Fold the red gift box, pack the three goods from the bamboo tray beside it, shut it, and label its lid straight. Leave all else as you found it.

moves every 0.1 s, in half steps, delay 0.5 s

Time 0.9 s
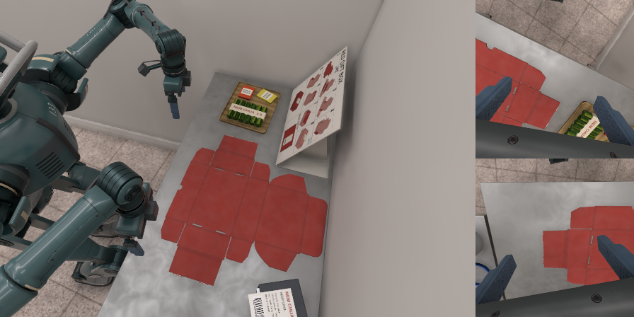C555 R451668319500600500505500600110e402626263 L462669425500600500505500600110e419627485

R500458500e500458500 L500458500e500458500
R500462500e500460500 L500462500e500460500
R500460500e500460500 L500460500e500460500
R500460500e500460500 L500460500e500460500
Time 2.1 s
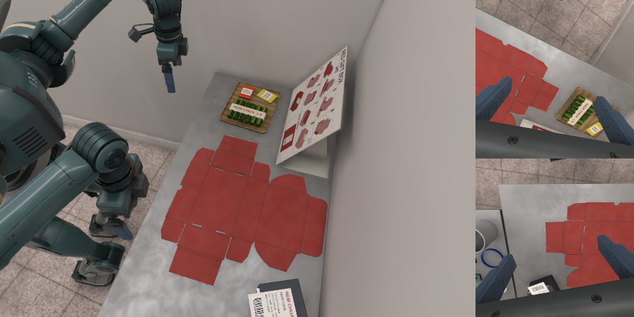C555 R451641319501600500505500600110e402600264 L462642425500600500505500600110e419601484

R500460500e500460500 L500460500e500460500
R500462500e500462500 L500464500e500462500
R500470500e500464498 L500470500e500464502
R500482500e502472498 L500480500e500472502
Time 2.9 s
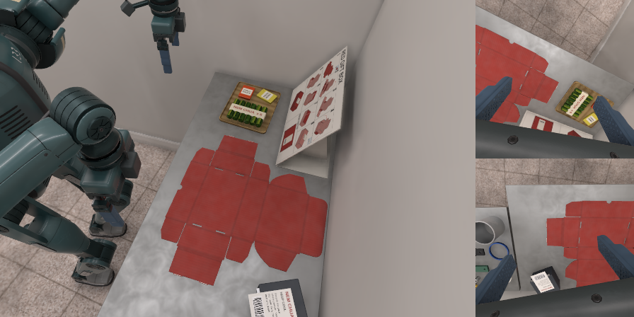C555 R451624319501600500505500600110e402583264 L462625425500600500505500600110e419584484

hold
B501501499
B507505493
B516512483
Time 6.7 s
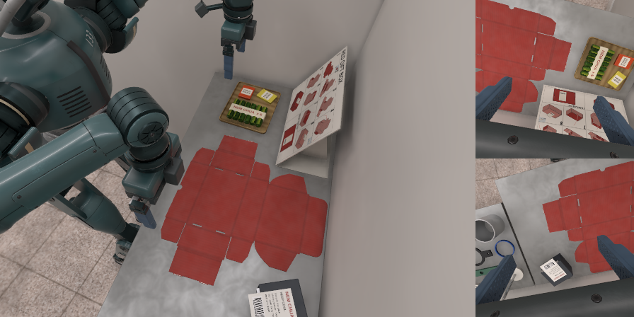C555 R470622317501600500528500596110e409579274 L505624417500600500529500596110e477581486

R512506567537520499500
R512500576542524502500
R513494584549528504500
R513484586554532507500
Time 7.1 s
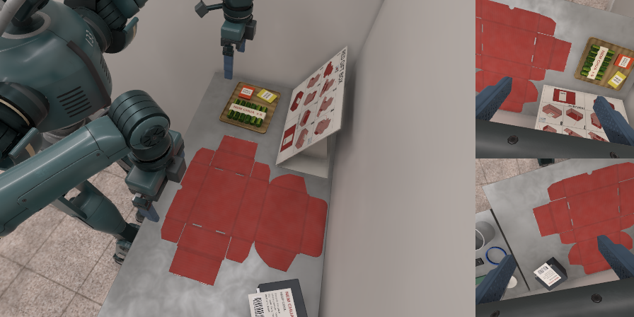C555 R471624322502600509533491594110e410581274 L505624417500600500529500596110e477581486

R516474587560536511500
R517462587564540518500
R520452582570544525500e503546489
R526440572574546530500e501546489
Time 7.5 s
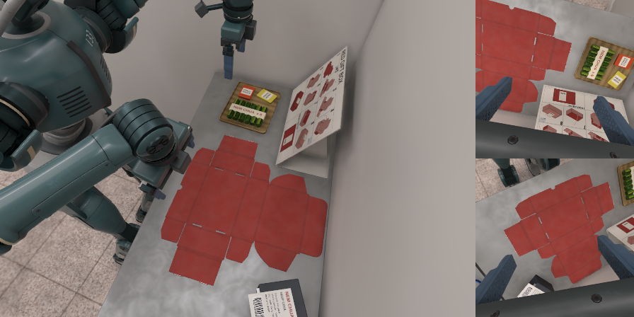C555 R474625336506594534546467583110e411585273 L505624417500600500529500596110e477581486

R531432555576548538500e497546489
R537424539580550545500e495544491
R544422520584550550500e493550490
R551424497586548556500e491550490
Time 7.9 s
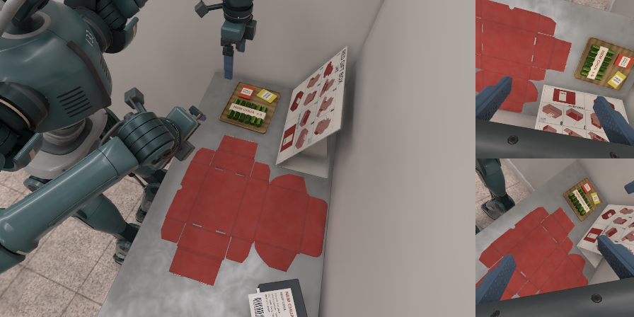C555 R477620354511573567567444550110e412591271 L505624417500600500529500596110e477581486

R560432476590548563500e489550491
R565446458591546569500e490546495
R566462449595542574500e493544496
R566480447599538579500
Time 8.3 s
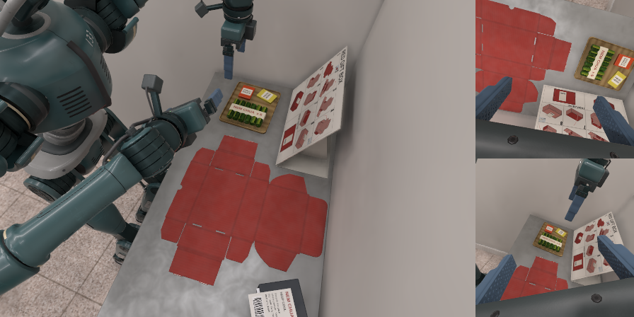C555 R483606367525534591589455493110e412600269 L505624417500600500529500596110e477581486

R564500448600532583500e507542504
R559522445601528580500e511542507
R551540439605530579500e509540508
R541560436604532575500e504540507
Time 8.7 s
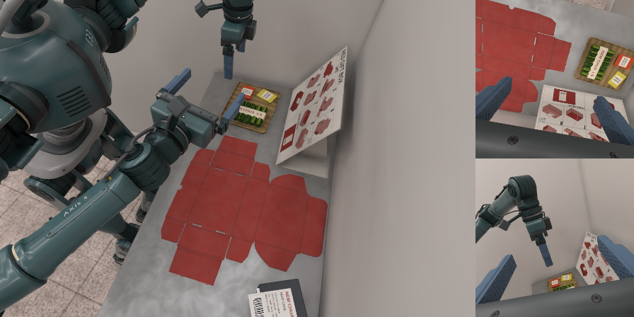C555 R494592363551494586586516451110e411610267 L505624417500600500529500596110e477580486

R533578436601534574500
R522598435599538573500
R508624437594542576500
R491648442586546577500
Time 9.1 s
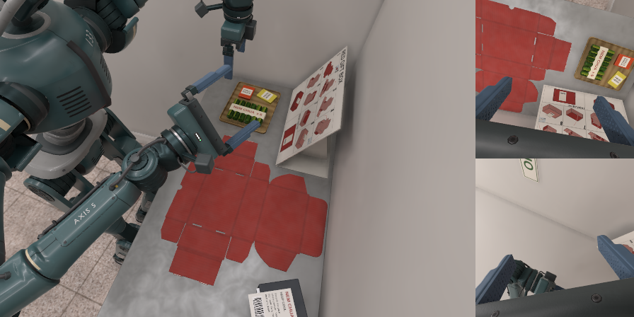C555 R508591352578479559542587474110e412618268 L505624417500600500529500596110e477581486

R471662450576548580500
R449662461565548579500
R429654473556548577500
R414640484547546574500
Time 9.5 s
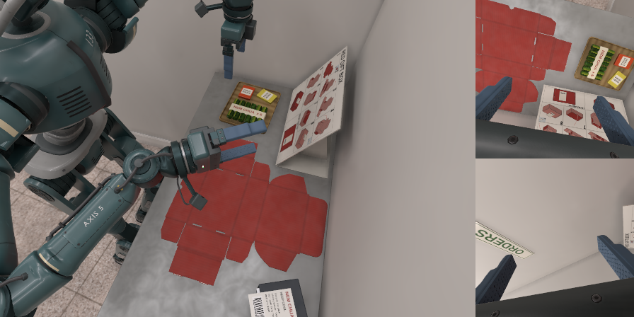C555 R515607338596497527491591542110e412627270 L505624417500600500529500596110e477581486

R403624491538544570500
R398606495530542566500
R398586499523538562500e492524507
R398568501517532557500e492524507
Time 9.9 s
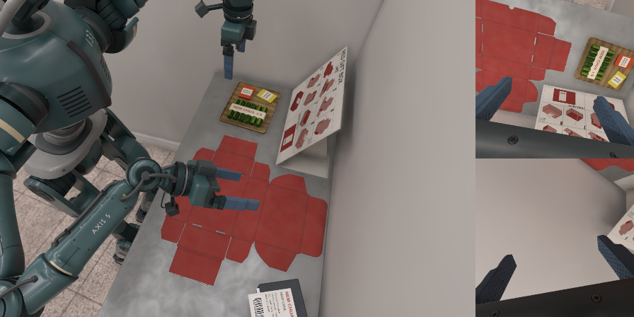C555 R510639328590543505475541588110e411635272 L505624417500600500529500596110e477581486

R405554503513528550500e492522507
R413542501507524546500e492518507
R423530502504520541500e495514506
R435520500501516533500e495510504
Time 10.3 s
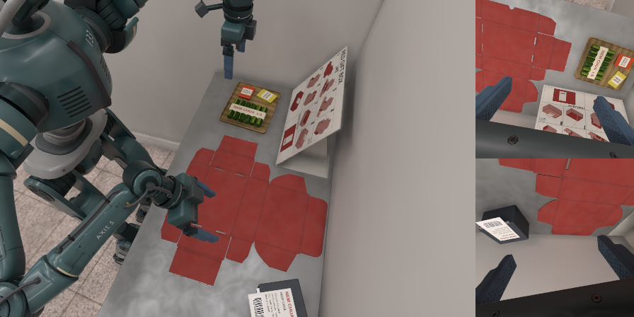C555 R490666325558581500495504600110e408640272 L505624417500600500529500596110e477581486

R448514501502512527500e495510504
R458508500502510520500
R471506500500506515500
R485504500498504509500
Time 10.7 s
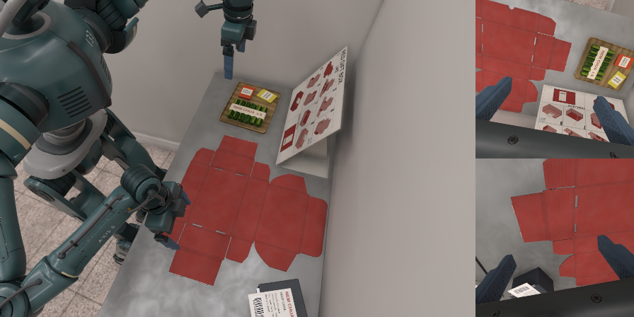C555 R470678325524597500517496598110e406644274 L505623417500600500529500596110e477581486

hold
R500500500
hold
hold
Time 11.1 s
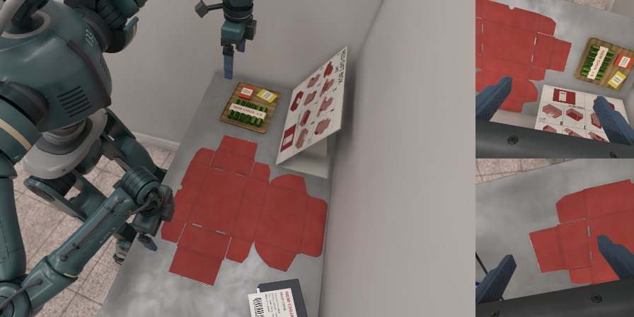C555 R458682326504600500527499596110e405646274 L505624417500600500529500596110e477580486

R500514500500500500460e496494495 L489542503500500500460
R499528498500500500460e493490492 L477584507500500500460
R499534498500500500460e492494494 L470606511500500500460
R500532500500498500460 L471602509500500500460
R500532500500500500460 L469602507500500500460
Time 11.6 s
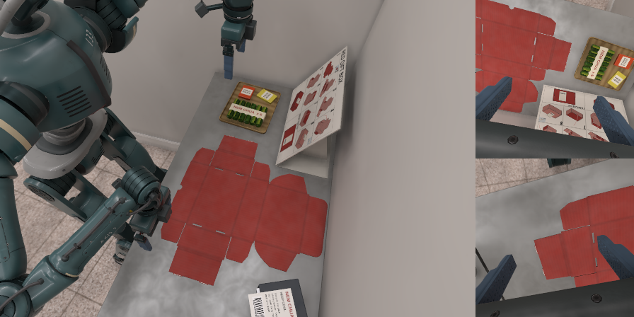C555 R456682326500600500529500596110e405647275 L505624417500600500529500596110e477580486

R500532500500500500460 L471602509500500500460
R500532500500500500460 L471600509500500500460
R500532500502500499460 L471602509500500500460e503532510
R498534501500500500460 L469604509498500501460
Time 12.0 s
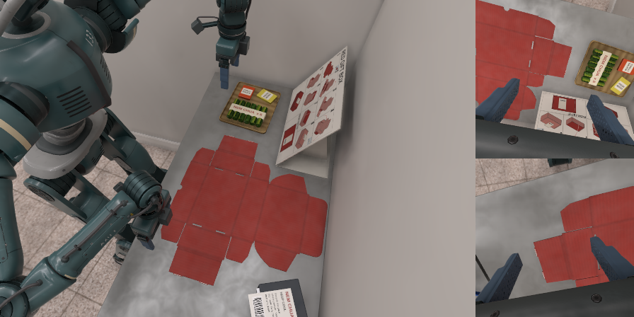C555 R456687326500600500529500596088e404645274 L501637419500600500529500596087e477586489

R499532498499500498460 L471602509498500501460
R500532500500500500466 L473600508500500500467
R500532500500500500500 L475602507
R500534500 L479606506e512544486
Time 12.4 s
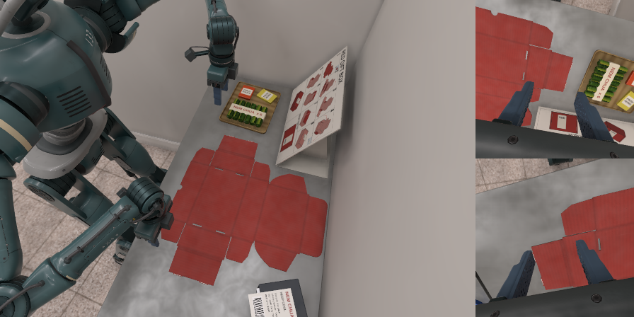C555 R457693326500600500529500596052e402647274 L495659420500600501529500596051e478595492

R498532501 L487604504e514544483
R498532501e494506502 L494606502e514548477
R500530500e495504504 L498600501e513548475
R500520500 L500562500e507530483
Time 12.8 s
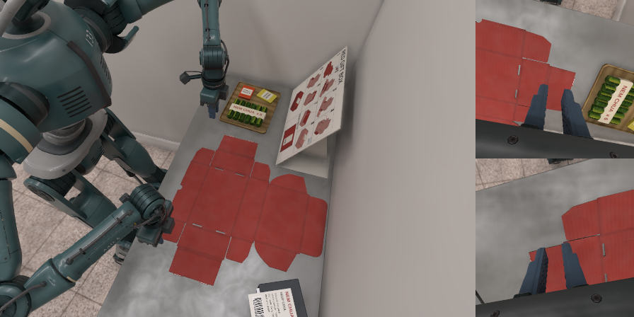C555 R456700325500600500529500596016e401649275 L489680422500600500529500596015e480603493

hold
L502500499
hold
hold
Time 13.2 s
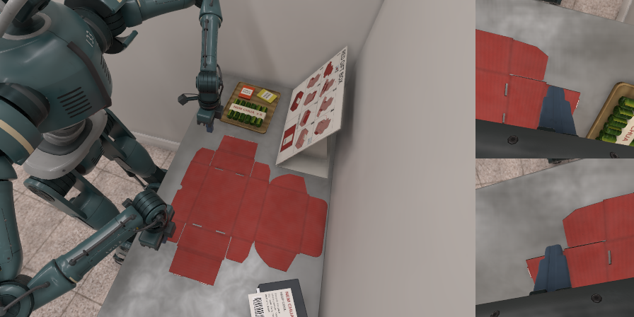C555 R456707325500600500529500596000e400652276 L485703423499600500529500596000e482613489

Le493516511
L499500498e484536524
Le482544522
Le481542520
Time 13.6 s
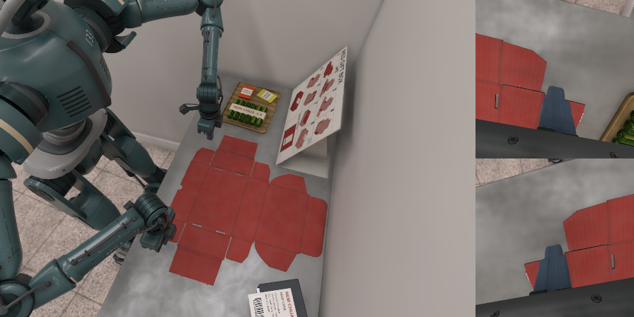C555 R456710326500600500529500596000e400652276 L485711423500600500529500596000e484617487

Le479544519
Le476548518
Le475546516
Le477542513
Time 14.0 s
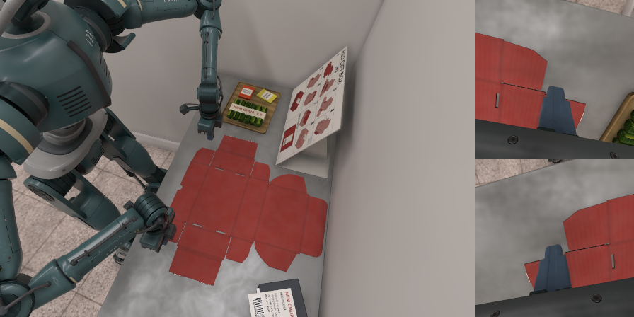C555 R456710325500600500529500596000e400652276 L485711423500600500529500596000e482620489

L500500500
hold
hold
hold
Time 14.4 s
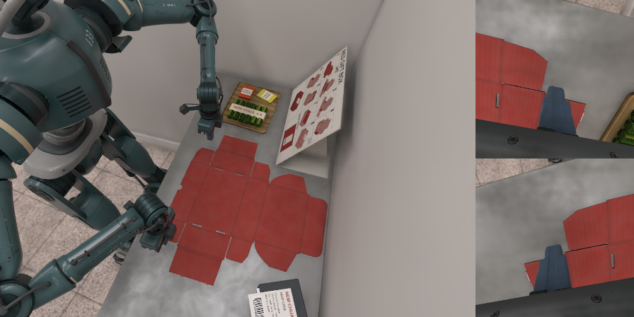C555 R456710325500600500529500596000e400652276 L485711423500600500529500596000e478630492

Re495508504
Re489522512 Le495506504
Re484532517
Re485532519
hold
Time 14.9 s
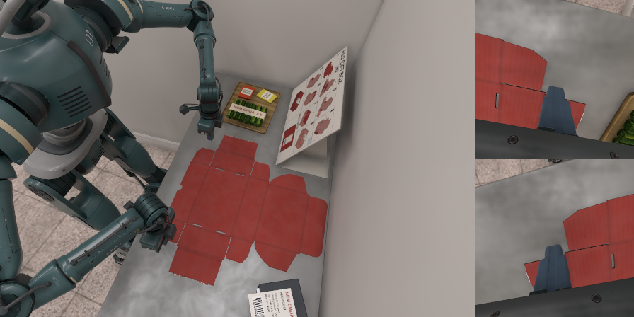C555 R456710325500600500529500596000e400652276 L485711423500600501529499596000e475635494

hold
hold
R502532501 L498534499498500499500
R505562503500498500500 L497564497
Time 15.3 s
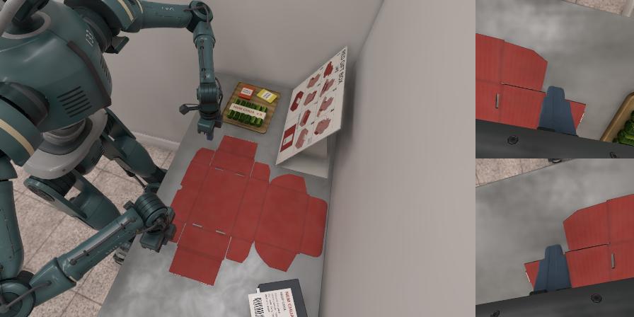C555 R456710325500600500529500596000e398656278 L485711423500600500529500596000e474636494

R504564505 L496564499
R501542502 L499542498
R500518500 L500520500
hold
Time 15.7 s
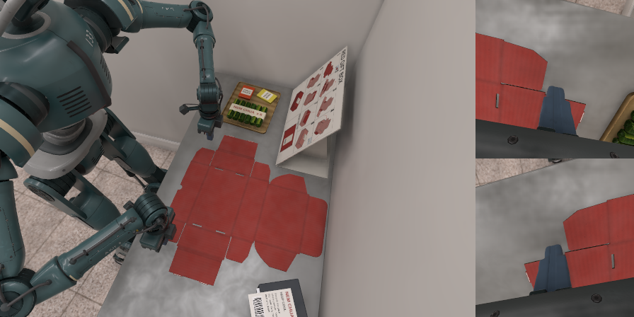C555 R457710325500600500529500596000e397658280 L486711423500600500529500596000e474636494

hold
R503502511 L495502489
R506502521 L492502479
R506502519 L494500479
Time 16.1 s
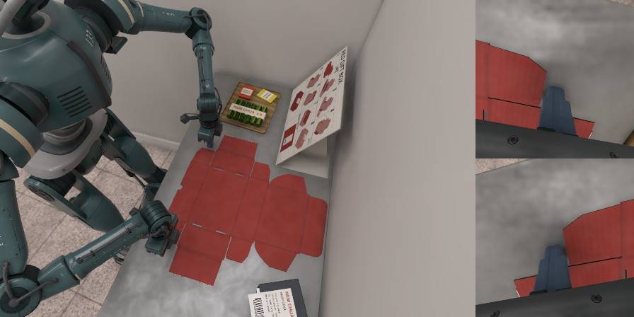C555 R457721326500600500528500596000e396661282 L485722423500600500529500596000e473641492

R503500510
R503494510 L497494490
R503486511 L497486490
R504474513 L497472489
R505464517 L495464485
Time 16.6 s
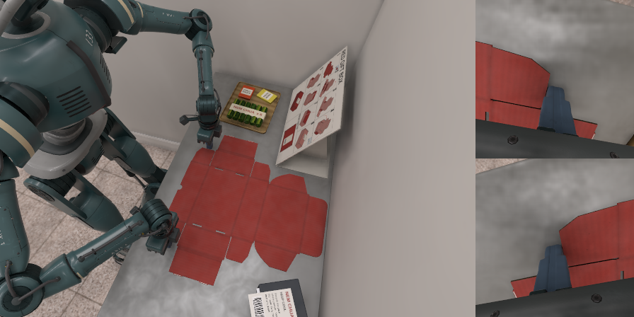C555 R458721327500600500528500596000e397662283 L484722421501600500529500596000e474642490

R506460521 L494460479
R506464521 L494464479e511484495
R502476506 L499476496
R495496485506500498500 L505496517494500502500
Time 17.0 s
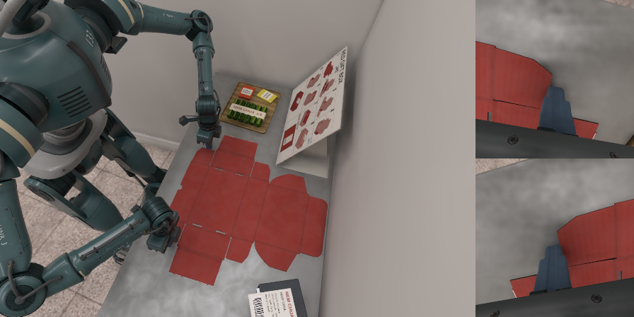C555 R458720328500600499528501596000e398662284 L484722421501600501529499596000e474642490

R492532473513500496500 L508532527487500504500
R492560479521500494500 L506560519479500506500
R498550499523500493500 L500550500477500507500
R505520517523500493500 L494518481477500507500
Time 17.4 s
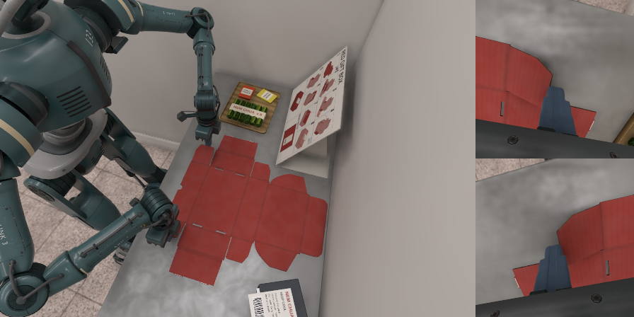C555 R458712330500600499528502596000e400661284 L484714419501600501529499596000e476639490

R509490524526500490500 L493490475473500508500
R507476523533500490500 L494476479467500510500
R508464533540500488500 L491464469458500513500
R512460547542500487500 L486458454458500513500
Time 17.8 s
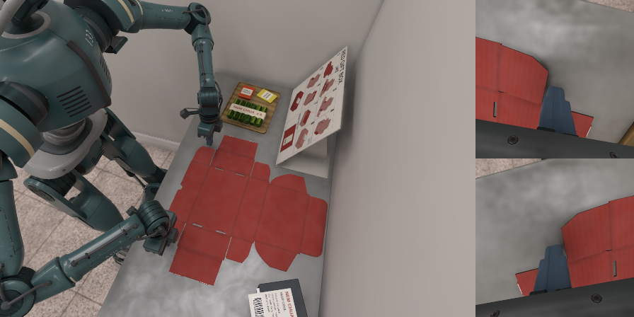C555 R457718326502600507528492596000e394660281 L485719422498600492529508595000e472639495

R519464571527500492500 L479460429473500508500
R525476584504500499500 L475472416496502501500e533518457
R526496588483498505500 L472496414517502495500e552530422
R523520583467498510500 L474520420533500490500e560540392
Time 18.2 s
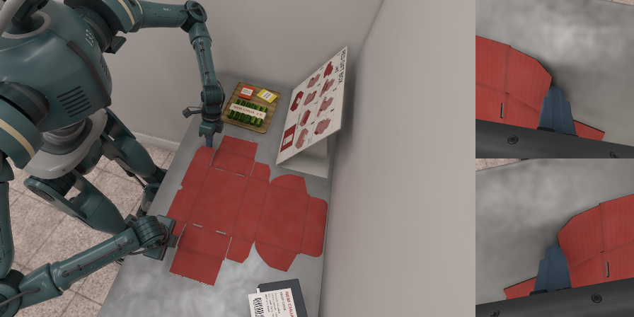C555 R459718329508596526527473592000e388659279 L484720419492596474528527592000e468638500

R518540561458500513500 L482540439542498487500
R513544542458500513500 L489546457542500486500
R506530521473500508500 L494530479526500490500
R502504506 L499504496
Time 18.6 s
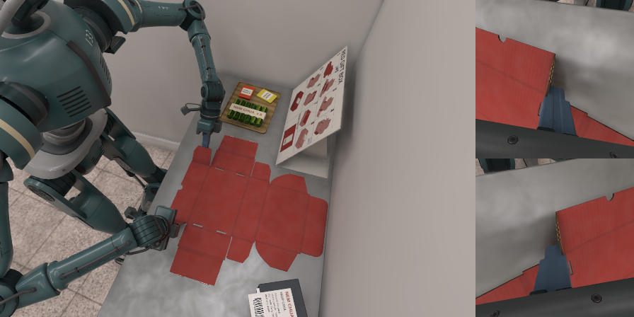C555 R462711341513590543526456586000e389661281 L480712407487589457526545585000e469639499

R500460494496500499500 L504460507506500498500
R502422485492500502500 L510422514508500498500
R511406474490500503500 L522406517510500497500
R524416462490500503500 L538416522510500497500
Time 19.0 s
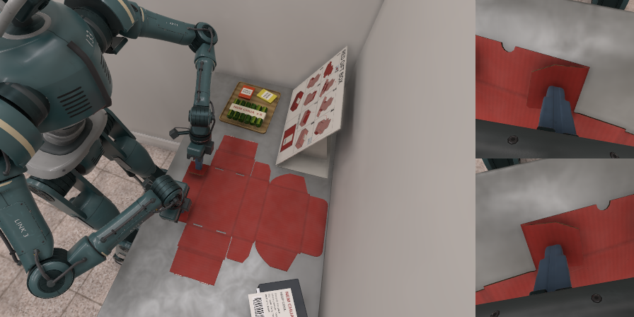C555 R466718355505598518528482594000e407670295 L476719394495598482529519594000e479647476

R541448442492500502500 L564448525508500498500e513456515
R557480427 L588478528506500500500
R567498417497500503500 L601496530504500501500
R570500419496500501500 L605500529504500499500
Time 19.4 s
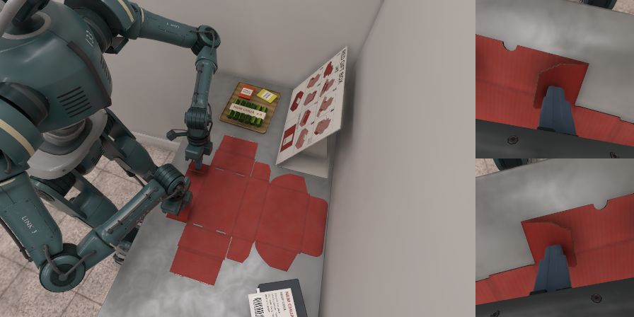C555 R466711354503599511528489595000e412668296 L477712394497599489529512595000e481644474

R568500421496500501500 L600500528
R568502419496500501500 L600500528504500499500
R568506421496500499500 L600506527504500499500
R568516426494500500500 L599516523503500497500
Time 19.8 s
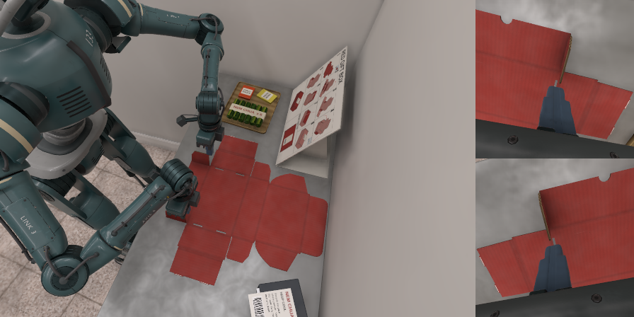C555 R474699343502600505528494596000e417662293 L489700399499600494529506596000e484636476

R564540441 L588540514503500497500e511504461
R558564456 L575562505
R548580471 L557578495
R537584485 L541584490
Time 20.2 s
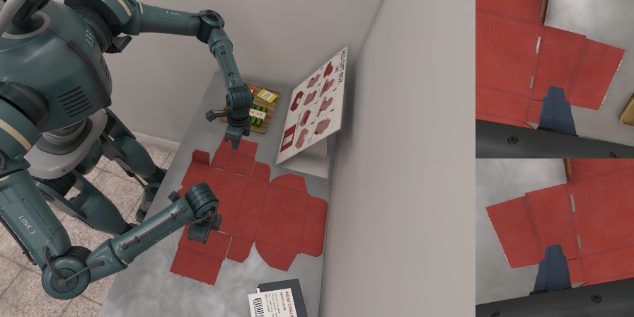C555 R488699326500600503528497596000e422656291 L511700406499600497529503596000e485633476

R522568496 L521568492
R508544500 L507546496
R501522502 L501522498
hold
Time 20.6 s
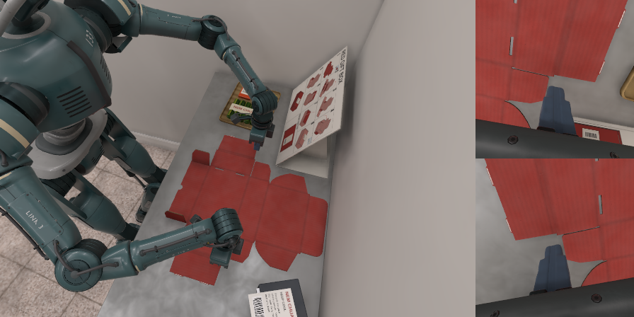C555 R502707313500600501528499596000e429653294 L529708409499600499529501596000e487635468

hold
L500502500
hold
hold
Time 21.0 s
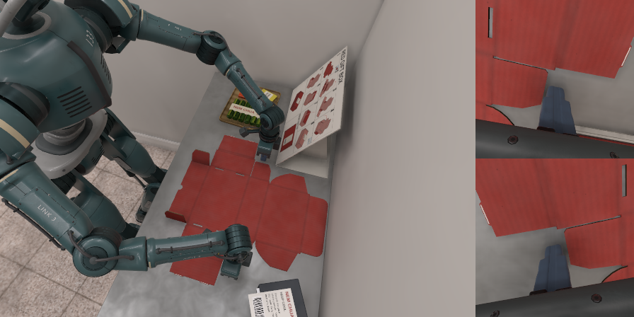C555 R507720311500600501528499596000e433655301 L535722408499600499529501596000e486641459

L500502500
L500504500
hold
hold
R502502514 L497504489502500499500
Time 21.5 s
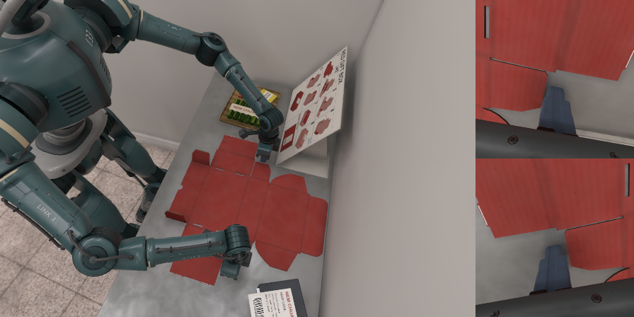C555 R507721311500600500528500596000e433655301 L535723408500600499529501596000e486642459

R504500522 L494502481
R506500519 L494502479
R503500510 L497500488
R503494510 L497494489498500501500
R503486511 L497486489
R504472513 L496474487
R505464517e506486492 L495466483
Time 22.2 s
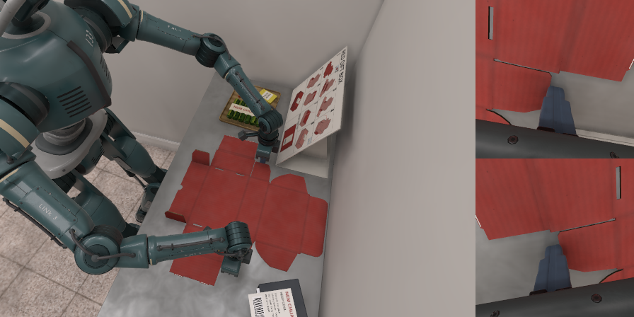C555 R508721313500600500529500596000e434656302 L534723406501600501529499596000e486642457

R508462521 L491462478
R506464521 L491464478
R501476504 L498476494
R495496485 L505496515
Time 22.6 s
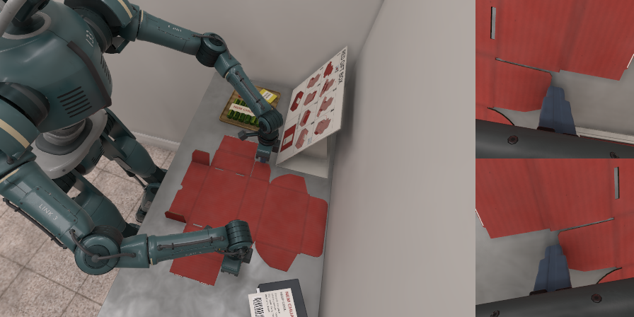C555 R508719313500600499529501596000e434655302 L534721406501600502528498596000e487641457

R492534473511500497500 L508532527487500504500
R492562479521500494500 L506560521477500507500e487528519
R498552499523500493500 L500552500477500507500
R506518519523500493500 L496518480479500506500
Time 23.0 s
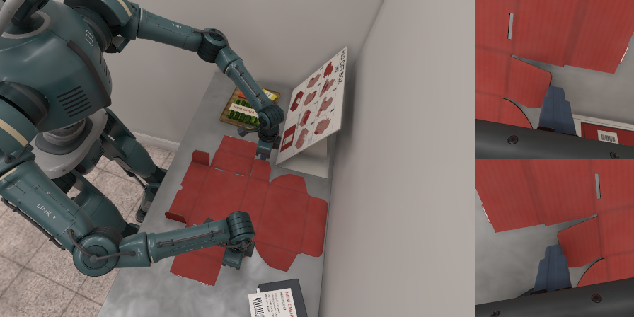C555 R508711315500600500529500596000e435653300 L534714404501600501528499596000e487638459

R508490527527500492500 L492490473473500508500
R507476523533500490500 L494476479466500510500
R510466533540500488500 L490464467457500511500
R514462546542500487500 L486460454457500511500
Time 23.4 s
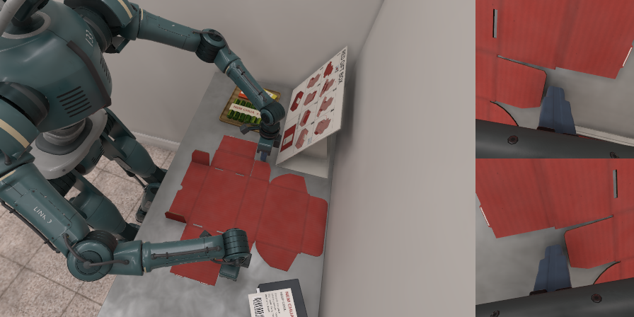C555 R507719311503600509528490595000e432655299 L535722408497600491528510595000e486641462

R522464573527500492500 L476462428473502508500
R526476586504500499500 L472476414497502503500
R527494590483500505500 L473494410517500495500e519486438
R522520579467500510500 L474520420533500490500
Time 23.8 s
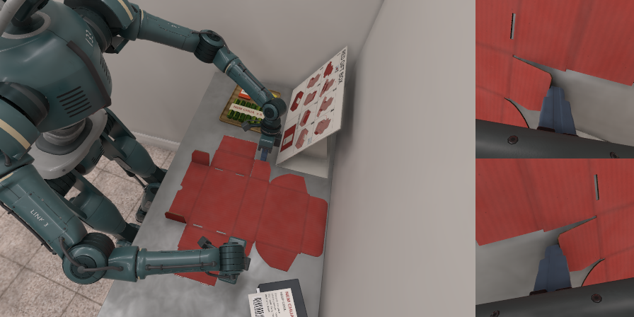C555 R508717315509595529527470591000e429657298 L534719404491595471527531591000e484644465

R519540563458500513500 L481542437542500487500
R513546542458500513500 L487548458542500487500
R506530519475500506500 L494530481527500492500
R502504506490498501500 L498504494
